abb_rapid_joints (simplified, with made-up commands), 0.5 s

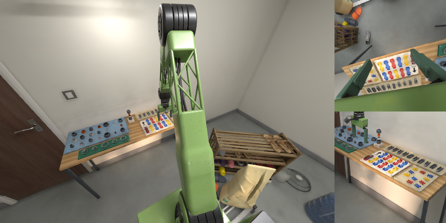R joints 15 33 122 1 26 -14, 691 -165 289, -1 1 -100, 3 100 1, 104. Torso joints 816. Base. Camera 17 155 930, 71 -36 -61, -45 -89 0
MoveAbsJ [14.7,33.2,121.6,0.8,25.7,-13.6], v10, fine, tool0;
g_MoveTo 104.0;
Set_torso [815.6];
Set_base [0.0,0.0,0.0];

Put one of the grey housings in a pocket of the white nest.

MoveAbsJ [15.4,41.2,110.8,0.2,27.9,-15.2], v300, fine, tool0;
